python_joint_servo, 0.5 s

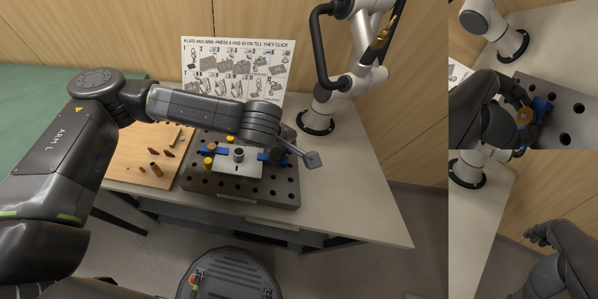R joints 66 113 -33 130 95 -70 37, 349 -422 241, 0 0 -100, 99 -17 0, 96, tips 15 -12 123, 21 106 124, 4 106 125, -13 107 122, -28 104 102. L joints 101 19 -92 114 55 -71 69, 448 -69 97, 3 -1 -100, -83 56 -3, 28, tips 15 -25 124, 23 -68 125, 6 -68 125, -10 -40 66, -22 -39 59. Torso joints 181. Base. Head 12 44. Camera 153 15 494, 58 15 -80, 20 -98 -4
right.servo_j([1.144, 1.976, -0.569, 2.264, 1.653, -1.229, 0.650])
right.gripper.move(0.096)
right.move_thumb(0.015, -0.012, 0.123)
right.move_index(0.021, 0.106, 0.124)
right.move_middle(0.004, 0.106, 0.125)
right.move_ring(-0.013, 0.107, 0.122)
right.move_little(-0.028, 0.104, 0.102)
left.servo_j([1.769, 0.325, -1.612, 1.998, 0.962, -1.238, 1.198])
left.gripper.move(0.028)
left.move_thumb(0.015, -0.025, 0.124)
left.move_index(0.023, -0.068, 0.125)
left.move_middle(0.006, -0.068, 0.125)
left.move_ring(-0.010, -0.040, 0.066)
left.move_little(-0.022, -0.039, 0.059)
torso.move(0.181)
base.move(0.000, 0.000, 0.000)
head.move(0.209, 0.767)

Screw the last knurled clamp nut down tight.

left.gripper.move(0.007)
left.move_thumb(0.017, -0.051, 0.116)
left.move_index(0.022, -0.054, 0.122)
left.move_middle(0.005, -0.053, 0.121)
left.move_ring(-0.010, -0.040, 0.063)
left.move_little(-0.021, -0.039, 0.056)
